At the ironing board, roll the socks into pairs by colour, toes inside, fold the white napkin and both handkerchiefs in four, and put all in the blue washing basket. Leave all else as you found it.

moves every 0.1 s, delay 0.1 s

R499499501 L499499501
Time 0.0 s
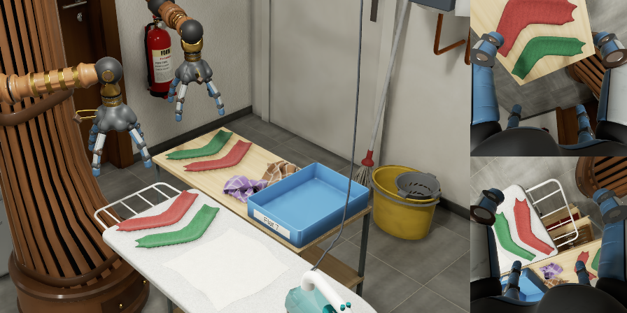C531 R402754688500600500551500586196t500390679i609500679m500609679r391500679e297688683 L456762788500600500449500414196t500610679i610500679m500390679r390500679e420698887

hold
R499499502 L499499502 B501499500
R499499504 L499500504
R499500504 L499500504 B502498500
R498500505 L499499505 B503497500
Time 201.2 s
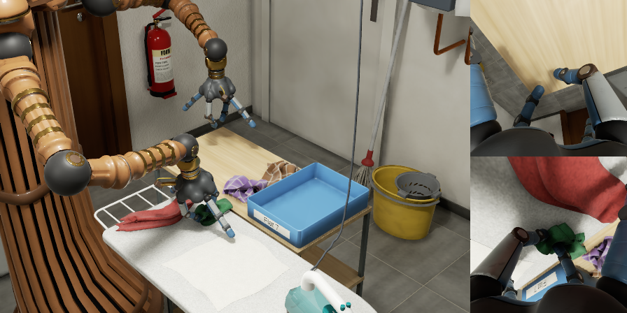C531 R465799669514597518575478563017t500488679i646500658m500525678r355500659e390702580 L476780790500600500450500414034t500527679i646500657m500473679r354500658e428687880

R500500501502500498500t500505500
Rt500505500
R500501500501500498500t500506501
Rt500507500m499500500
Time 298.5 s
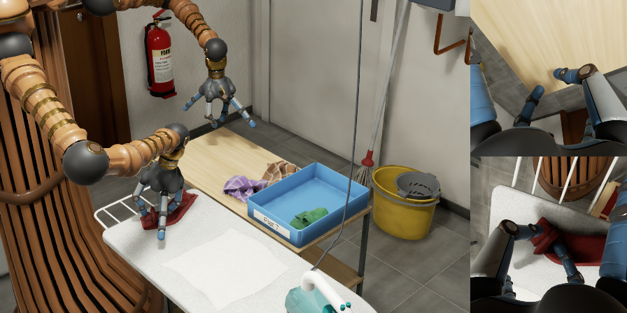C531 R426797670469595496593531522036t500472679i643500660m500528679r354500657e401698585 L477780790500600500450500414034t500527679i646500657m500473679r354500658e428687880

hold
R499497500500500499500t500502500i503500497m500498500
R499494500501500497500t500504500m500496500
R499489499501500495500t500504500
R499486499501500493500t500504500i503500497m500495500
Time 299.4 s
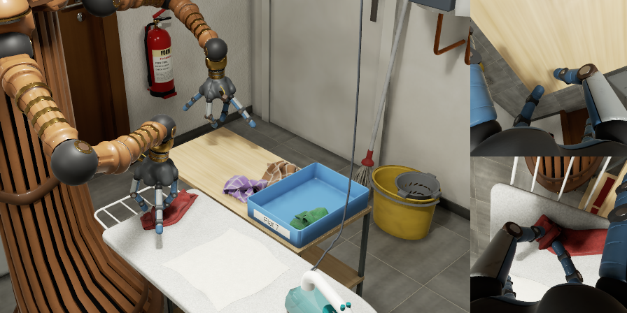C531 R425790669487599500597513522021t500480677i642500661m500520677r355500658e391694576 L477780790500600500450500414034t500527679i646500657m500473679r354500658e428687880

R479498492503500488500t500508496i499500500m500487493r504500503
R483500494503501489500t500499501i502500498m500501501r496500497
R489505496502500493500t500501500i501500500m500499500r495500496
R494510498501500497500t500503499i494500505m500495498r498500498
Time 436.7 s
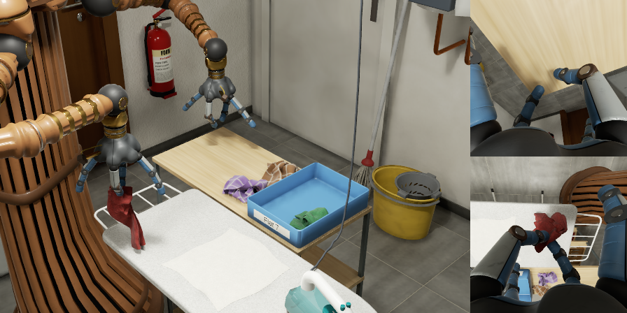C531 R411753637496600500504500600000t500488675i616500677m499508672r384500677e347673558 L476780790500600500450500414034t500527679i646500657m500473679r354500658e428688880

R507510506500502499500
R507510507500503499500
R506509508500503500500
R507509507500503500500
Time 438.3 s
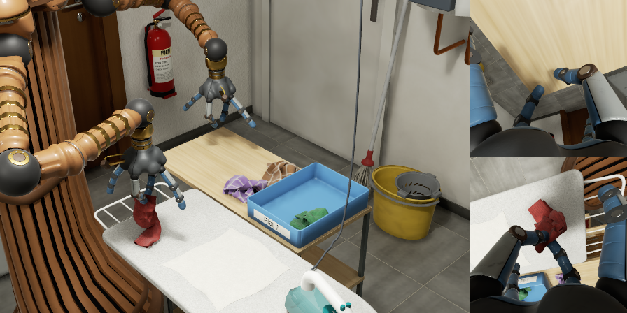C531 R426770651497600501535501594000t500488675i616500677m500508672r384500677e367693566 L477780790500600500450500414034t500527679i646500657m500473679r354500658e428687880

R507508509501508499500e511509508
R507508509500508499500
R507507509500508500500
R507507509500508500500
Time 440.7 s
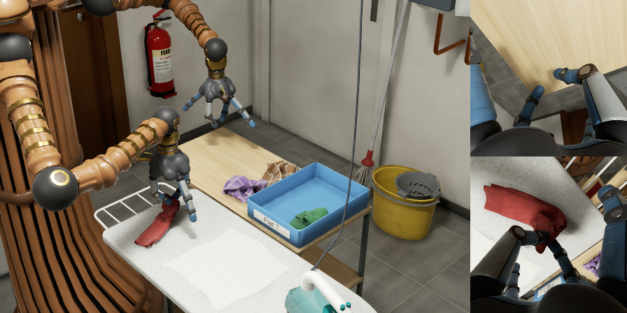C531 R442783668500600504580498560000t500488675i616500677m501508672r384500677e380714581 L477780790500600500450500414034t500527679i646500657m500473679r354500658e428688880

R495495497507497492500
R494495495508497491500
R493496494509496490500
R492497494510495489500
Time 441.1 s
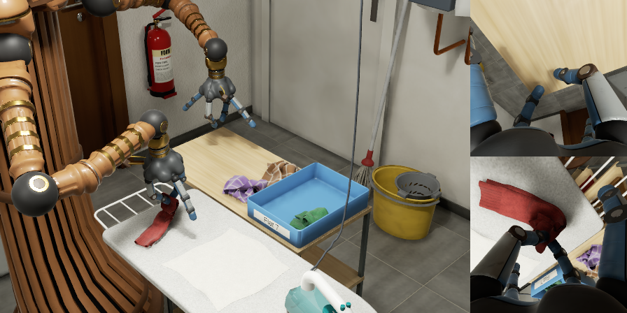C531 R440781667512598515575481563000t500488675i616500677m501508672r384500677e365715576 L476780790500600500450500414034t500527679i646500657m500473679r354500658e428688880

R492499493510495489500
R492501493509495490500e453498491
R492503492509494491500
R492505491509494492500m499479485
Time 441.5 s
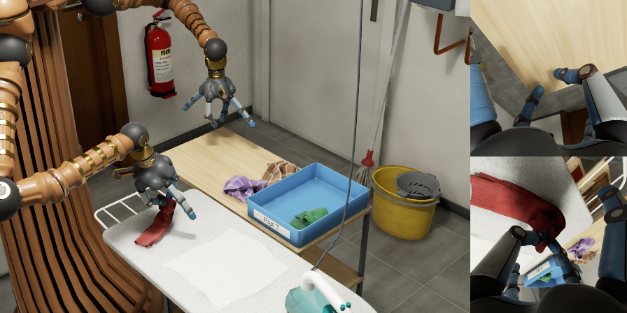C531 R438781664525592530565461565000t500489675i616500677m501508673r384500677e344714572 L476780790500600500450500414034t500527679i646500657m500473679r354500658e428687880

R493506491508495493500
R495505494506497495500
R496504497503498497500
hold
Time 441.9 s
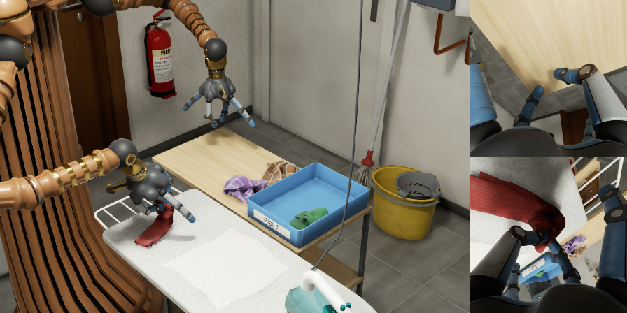C531 R436784662531587539558450565000t500489675i616500677m501508673r384500677e332713571 L476780790500600500450500414034t500527679i646500657m500473679r354500658e428688880

R499500499501500500500
hold
hold
hold
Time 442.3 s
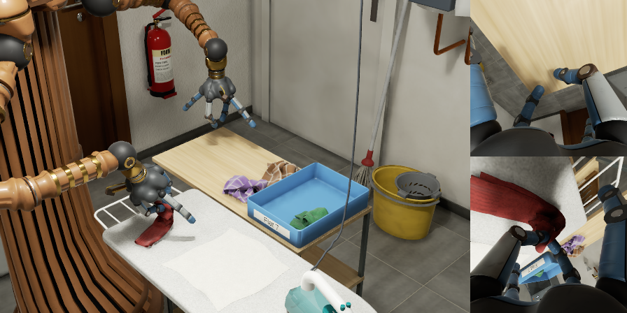C531 R436784662531586540558450564000t500489675i616500677m501508673r384500677e332713571 L477780790500600500450500414034t500527679i646500657m500473679r354500658e428688879

hold
R498500499500499500500
R497501498
R496502497501498499500
R495503495502497498500
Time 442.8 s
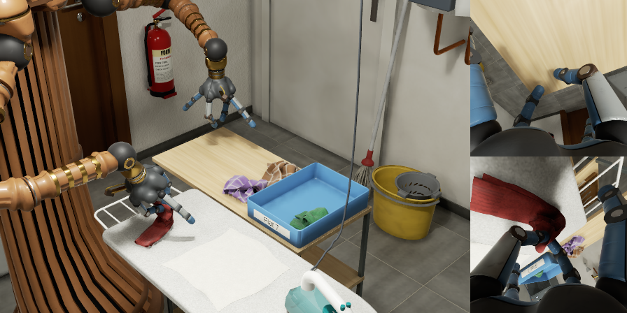C531 R435784661530586541556449565000t500489675i616500677m501508673r384500677e331712571 L477780790500600500450500414034t500527679i646500657m500473679r354500658e428688880

R494504493502496498500
R494504492502495499500
R494504492502495499500
R494504492502496499500
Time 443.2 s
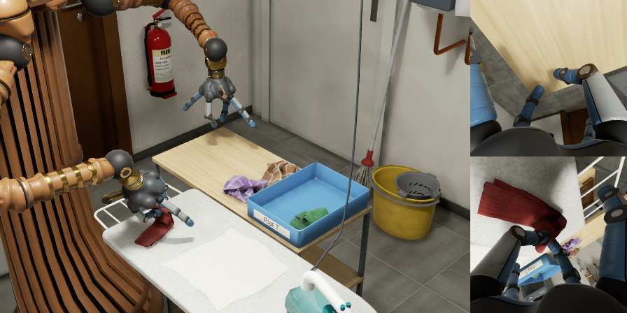C531 R433786658529584545550446568000t500489675i616500677m501508673r384500677e328708569 L476780790500600500450500414034t500527679i646500657m500473679r354500658e428688880

R494504492502497499500
R494504492502497499500
R494503492502497499500
R494503493501497499500
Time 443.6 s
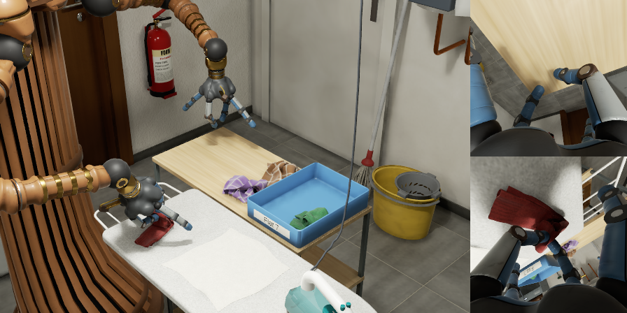C531 R431788655528582549546444568000t500489675i616500677m500508673r384500677e324705568 L476780790500600500450500414034t500527679i646500657m500473679r354500658e428688880

R496502496
R497501498
hold
hold
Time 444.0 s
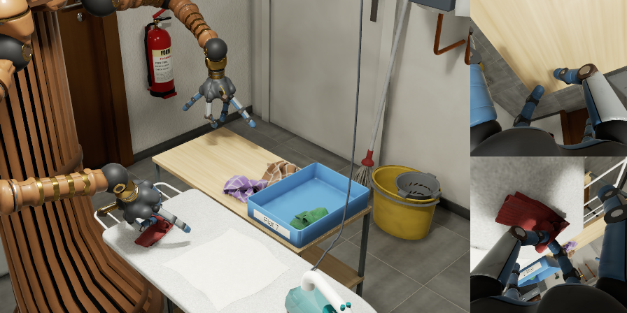C531 R430789654528582550545443569000t500489675i616500677m500508673r384500677e323704568 L476780790500600500450500414034t500527679i646500657m500473679r354500658e428688879

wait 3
R499499501
hold
hold
R499501501
R500503501
R500505501
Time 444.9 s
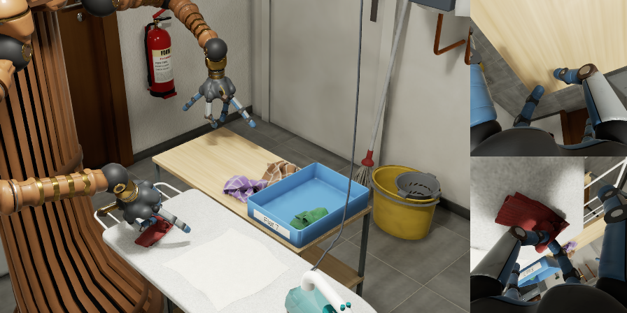C531 R430790654528582550545443569000t500489675i616500677m500508673r384500677e324704568 L476780790500600500450500414034t500527679i646500657m500473679r354500658e428688879

R500508502
R501509502
R501508503
R501508504
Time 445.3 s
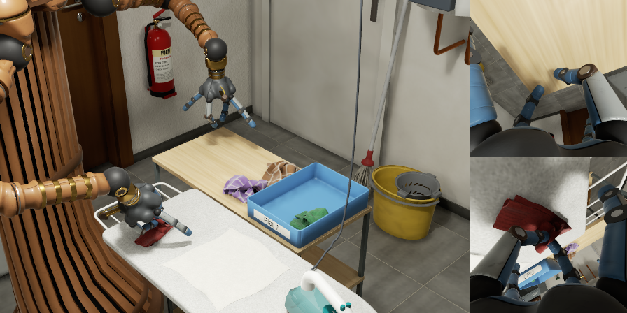C531 R431793655528582550545443569000t500489675i616500677m500508673r384500677e325707569 L476780790500600500450500414034t500527679i646500657m500473679r354500658e428688880

R502507504
R501505503
R500503502
hold
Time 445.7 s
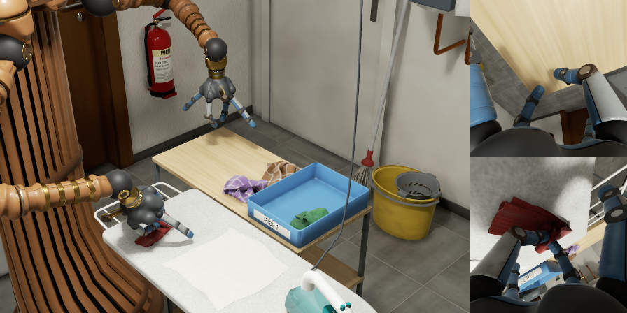C531 R431796656528582550545443569000t500489675i616500677m500508673r384500677e326709570 L477780790500600500450500414034t500527679i646500657m500473679r354500658e428688879

hold
hold
R499500499498499501500t500513491i502500499m500482487r498500499
R499500499495499503500t500504497i513500493m500494496r486500493
R498499499493500504500t500492502i526500484m500509504r476500486
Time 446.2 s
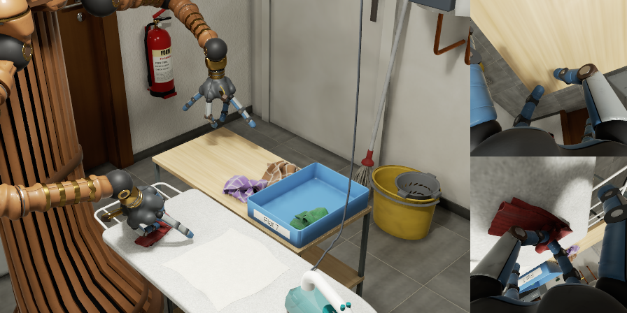C531 R431796656526584548545445570000t500488675i617500676m500508673r383500676e329708569 L476780790500600500450500414034t500527679i646500657m500473679r354500658e428688880

R498499499493500504500t500489504i522500487m500515506r478500486
R499499499493500504500t500488504i515500489m499517507r483500487
R499499499493499504500t500493503i508500493m499510504
R498500499493499504500t500498500i504500496r494500495
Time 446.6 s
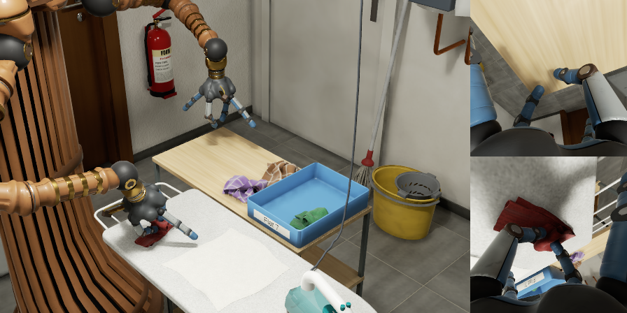C531 R431796655520590539548456576026t500477679i641500662m500522679r358500661e336707568 L476780790500600500450500414034t500527679i646500657m500473679r354500658e428688879

R498500499493500504500i505500496m500500499
R498500499493500504500t500501500m500499500
R498500499493500504500i505500496
R499499499493499504500
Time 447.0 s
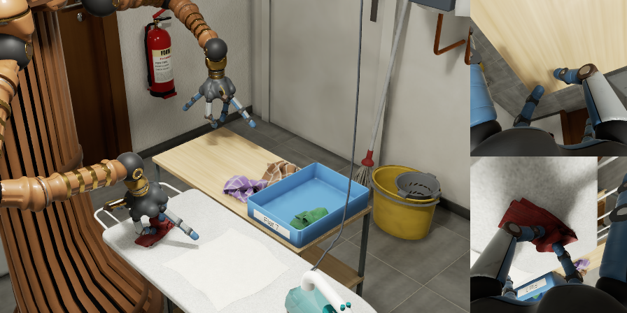C531 R430797654514594530550467580027t500477679i644500659m500523679r354500657e344706568 L477780790500600500450500414034t500527679i646500657m500473679r354500658e428688880

R499499498493499504500
R498500498493500504500
R498500499493500504500i502500498
R498500499493499504500
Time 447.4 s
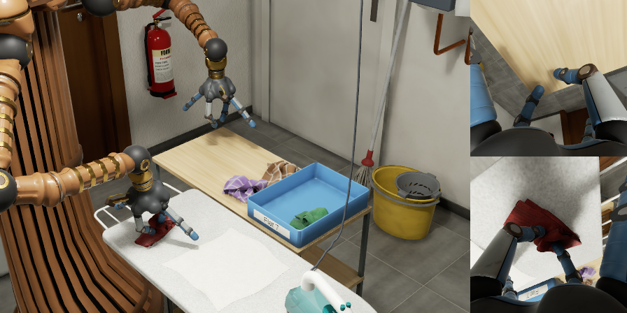C531 R430797653508598520552479583027t500477679i644500659m500523679r354500657e353705568 L477780790500600500450500414034t500527679i646500657m500473679r354500658e428687880

R498500499493500504500
R498500499493500504500
R498500499493499504500i503500497
hold
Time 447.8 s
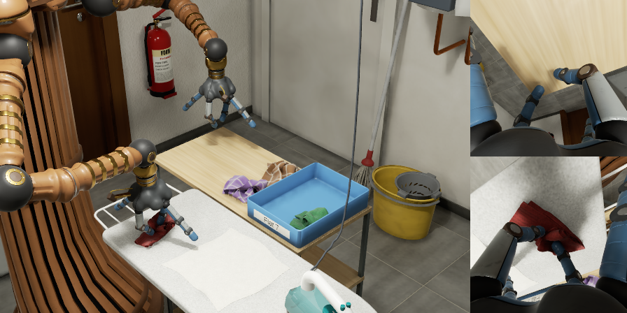C531 R429797653502600510552491585027t500477679i644500660m500523679r354500657e362704569 L477780790500600500450500414034t500527679i646500657m500473679r354500658e428687880

hold
hold
hold
hold
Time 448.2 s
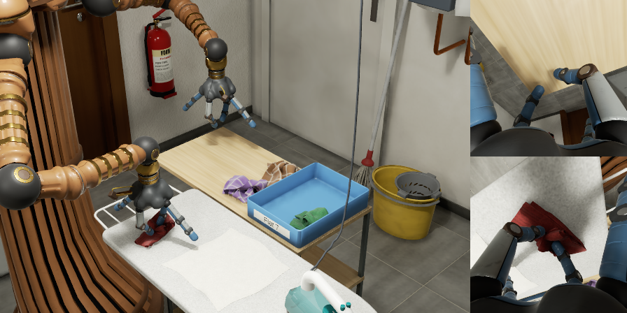C531 R429797652501600507552493585027t500477679i644500660m500523679r354500657e363704569 L476780790500600500450500414034t500527679i646500657m500473679r354500658e428687880

R499499499
R499498499499500501500m501501499
R499496499498500501500
R499494499498500501500
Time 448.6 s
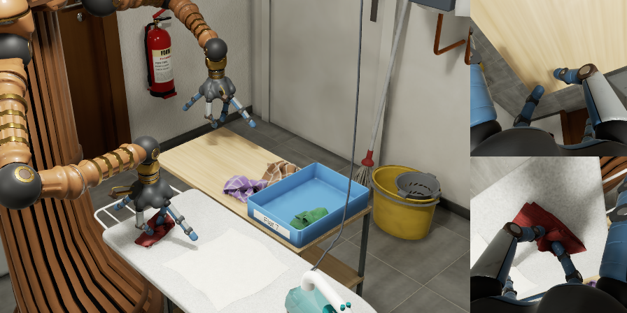C531 R429796652500600506552495585027t500477679i644500660m500523678r354500657e364703570 L477780790500600500450500414034t500527679i646500657m500473679r354500658e428687880

R498493499497500501500
R498492499497500502500m500500501
R499492500498500501500
R500492500
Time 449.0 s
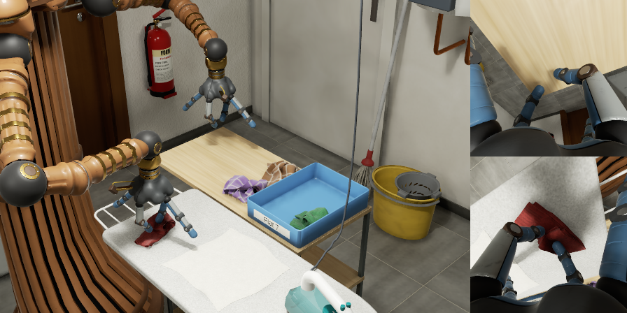C531 R429793652498600502552499585028t500477679i644500660m501524679r354500657e368701570 L477780790500600500450500414034t500527679i646500657m500473679r354500658e428687880

R500492501
R499493501500500501500
R499493502
R500494502
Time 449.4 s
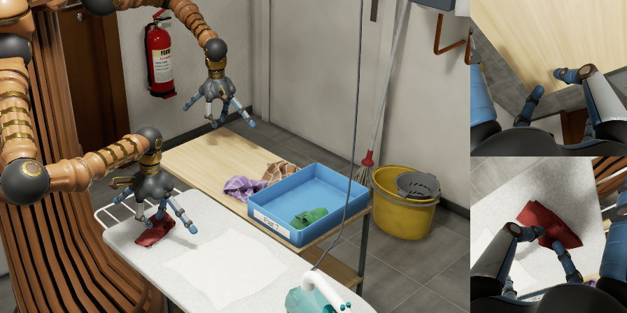C531 R429790652497600502552500585028t500477679i644500660m501524679r354500657e369700570 L476780790500600500450500414034t500527679i646500657m500473679r354500658e428687880

R500496501
R500498500
R499499500
hold
hold
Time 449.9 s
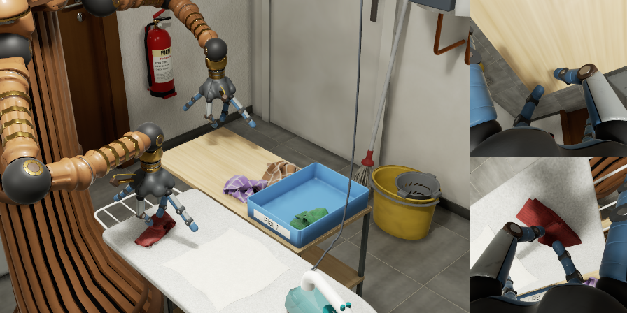C531 R429789653497600502552500585028t500477679i644500660m501524679r354500657e370700570 L477780790500600500450500414034t500527679i646500657m500473679r354500658e428687880

R500499502t500498500m499501500
R501499504499501500500
R502499508498503500500
R504498511498504501500
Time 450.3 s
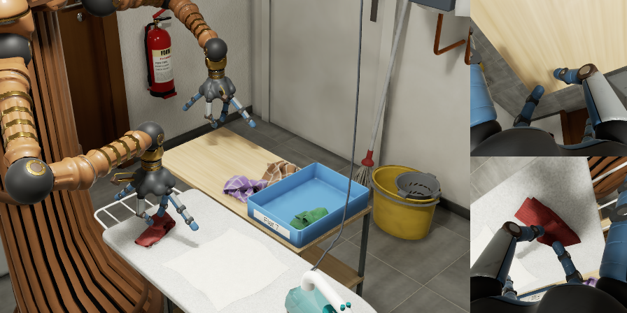C531 R430788655497600501554501584030t500475679i644500660m500525679r354500657e373701571 L476780790500600500450500414034t500527679i646500657m500473679r354500658e428687880

R506498513498505501500
R507499515498505501500
R508500516498505502500
R509501516498505502500e525506515
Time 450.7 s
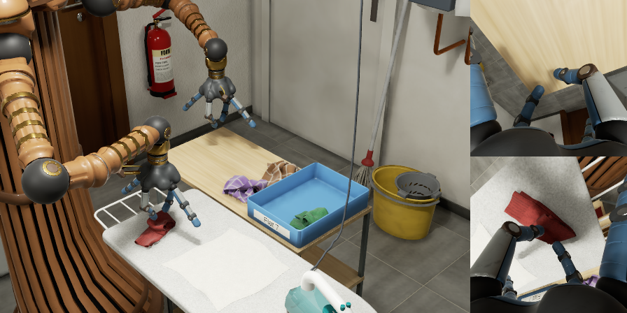C531 R434788661494600498560505580030t500475679i644500660m500525679r354500657e381705576 L477780790500600500450500414034t500527679i646500657m500473679r354500658e428687880

R510503515497505501500
R510505514497505501500
R507507509498504501500
R502510503499503501500
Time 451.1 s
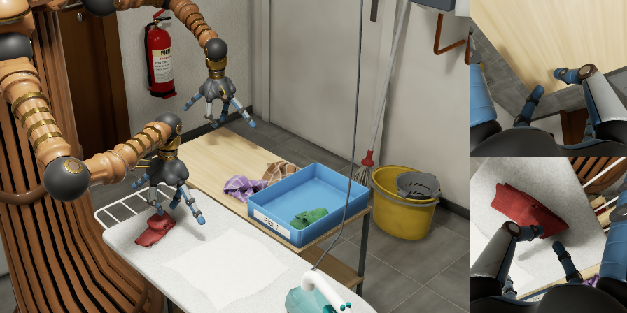C531 R438790667491599495566510575030t500475679i644500660m500525679r354500657e390708583 L477780790500600500450500414034t500527679i646500657m500473679r354500658e428688880

R499512500
R498515499
R499516500
R499515500
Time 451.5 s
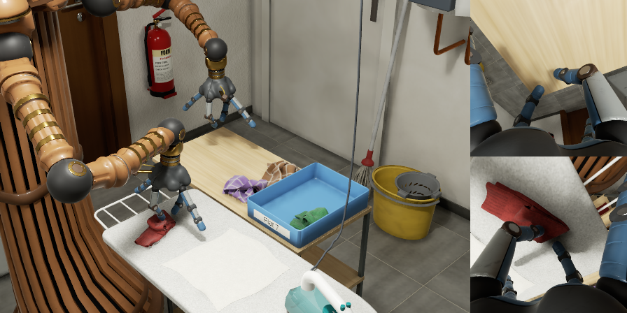C531 R438797667490599494567511574030t500475679i644500660m500525679r354500657e390711584 L476780790500600500450500414034t500527679i646500657m500473679r354500658e428688880

R499511499
R499507499
hold
hold
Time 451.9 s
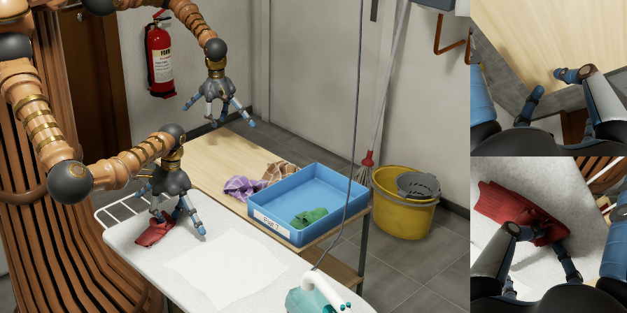C531 R438799667490599494567511574029t500476678i644500660m500525679r354500657e390712585 L476780790500600500450500414034t500527679i646500657m500473679r354500658e428688880

hold
R500505501t500498501i502500498m500494500
R501505502
R501505502502500498500m500494500
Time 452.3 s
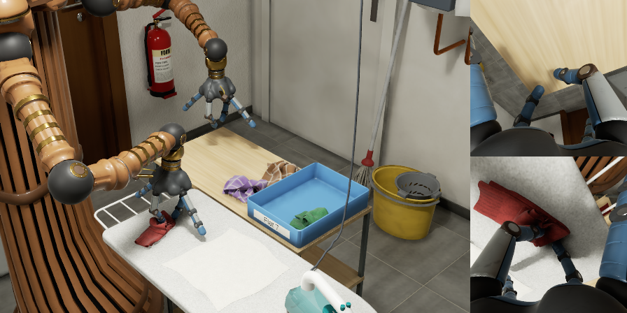C531 R439799668490599493567512574027t500475678i643500660m500521680r354500657e391712586 L476780790500600500450500414034t500527679i646500657m500473679r354500658e428688879

R501505502m500493499
R501505502m500494499
R502505502502500498500t500500501m500494499
R502505503m500495500
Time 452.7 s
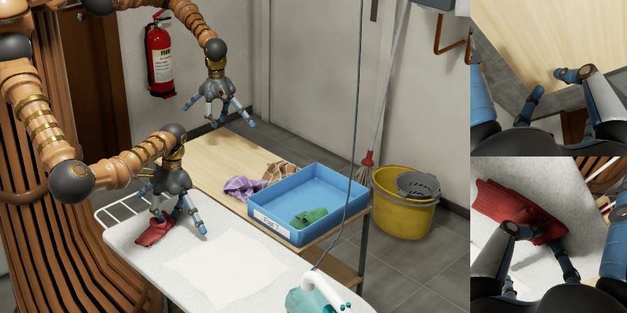C531 R439799668490599494567511574023t500472679i643500661m500515679r354500657e391712586 L476780790500600500450500414034t500527679i646500657m500473679r354500658e428688879

R502506503503500498500t500501499m500495500
R502506503t500502499m500495500
Rm500494500
R501506502502500497500t500502499m500494501
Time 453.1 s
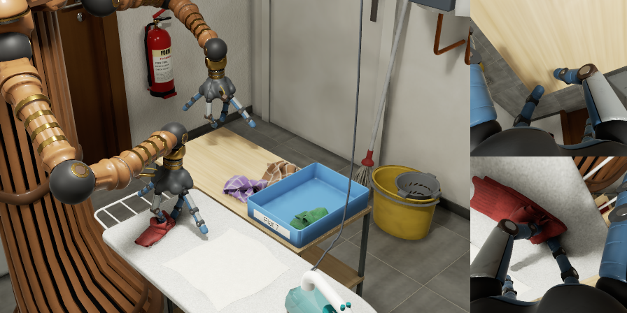C531 R440799669490599495567511574021t500469680i643500661m500509679r354500657e391713586 L476780790500600500450500414034t500527679i646500657m500473679r354500658e428688879

R501506502503500497500m500493501
R501506502t500504499m500494500
Rt500514495i501500499m500485489r502500502
Rt500523489i498500502m500474478r506500505
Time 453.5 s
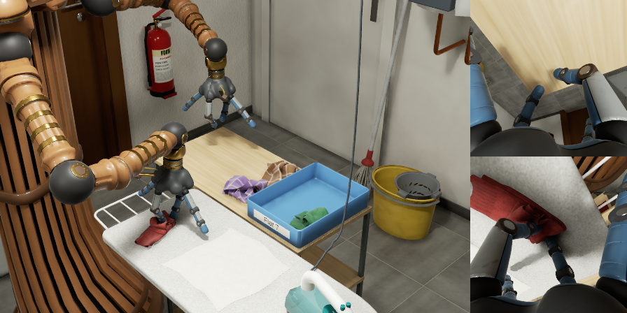C531 R440799669491599495567510574013t500468680i642500661m500500679r354500658e391713586 L476780790500600500450500414034t500527679i646500657m500473679r354500658e428688879

Rt500528485i494500505m500471472r510500508
Rt500521488i492500506m500476478
Rt500519490i491500506m500476480r508500506
Rt500519490i493500505r508500506
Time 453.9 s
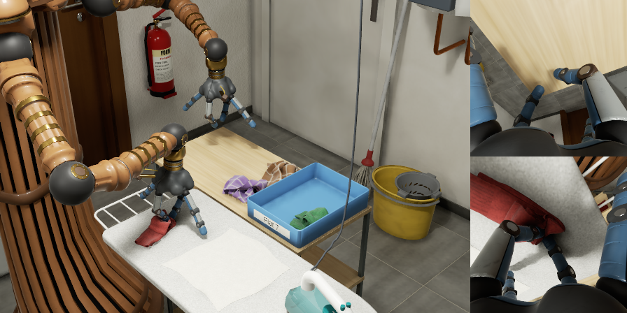C531 R441800670492600496567508574001t500477676i634500668m500497674r364500666e390713586 L477780790500600500450500414034t500527679i646500657m500473679r354500658e428688880

Ri492500505r508500505
Ri492500505m500476479r508500505
R499501500r508500505
R499499500502500498500i495500503r508500505
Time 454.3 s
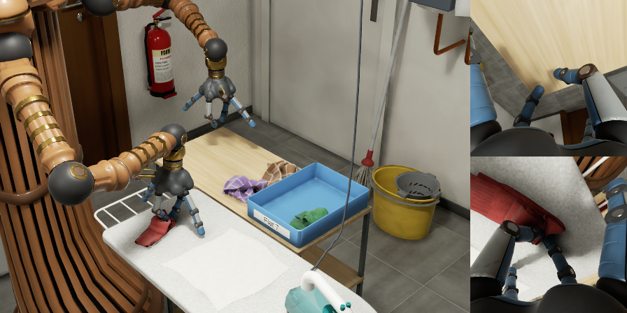C531 R441800670492600496567508574001t500477676i625500673m500497674r374500672e390713586 L477780790500600500450500414034t500527679i646500657m500473679r354500658e428688880

R498496500503500497500i496500502
R498492499503500497500r503500501
R497489498503500497500i498500501r501500500e492494492
R497488497504500497500i498500501r501500500
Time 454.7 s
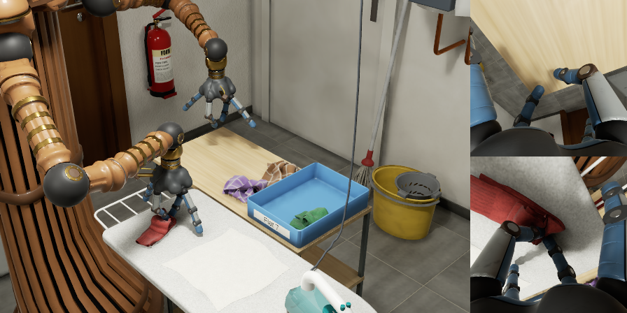C531 R441797670496600500567503574001t500477676i621500675m500498674r380500675e387712583 L477780790500600500450500414034t500527679i646500657m500473679r354500658e428687880

R496489496505499496500i498500501r503500501
R495489494506498495500m500475479r504500501
R494489492506497495500i498500500r504500501
R493490491506497495500i498500500r502500501
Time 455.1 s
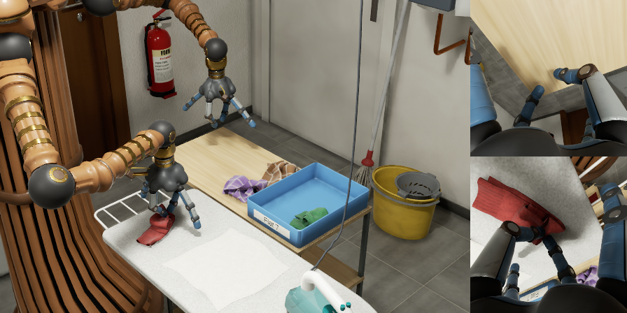C531 R439792668503600508565492576001t500477676i619500676m500498674r384500676e377710577 L477780790500600500450500414034t500527679i646500657m500473679r354500658e428687880

R493492491506497495500i498500501
R492493491506497496500i498500501
R492493490506497496500
R493493490505496496500
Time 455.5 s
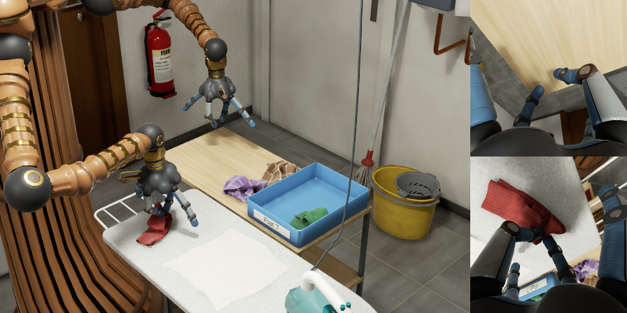C531 R437789664509598517560481577001t500478676i616500677m500498674r384500677e365707572 L477780790500600500450500414034t500527679i646500657m500473679r354500658e428687880

R493494490505496497500
R492495490505496497500
R492497490505496497500
R493498491504497497500
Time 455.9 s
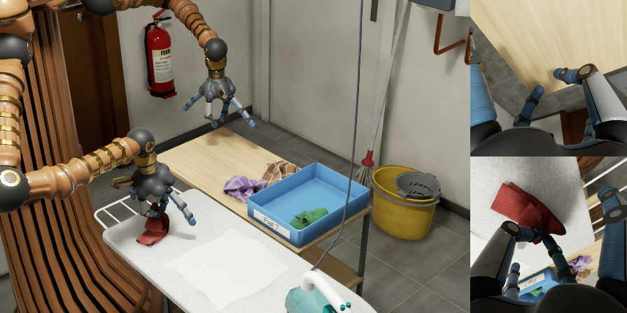C531 R434787660513596525554472579001t500478676i616500677m499498675r384500677e354704568 L477780790500600500450500414034t500527679i646500657m500473679r354500658e428687880

R495498493503498498500
R497498496
hold
R499500499
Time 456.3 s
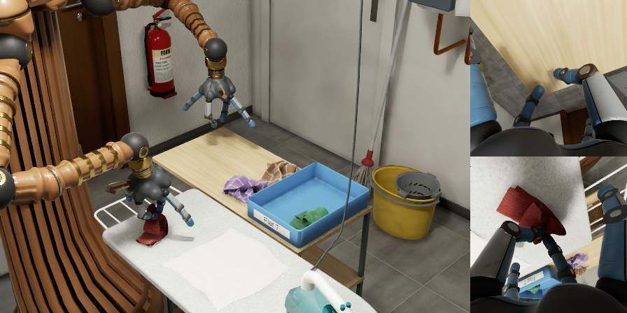C531 R433786658514595527552469580001t500478676i616500677m499498675r384500677e349703567 L476780790500600500450500414034t500527679i646500657m500473679r354500658e428687880

hold
hold
hold
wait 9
R498500499501499499500
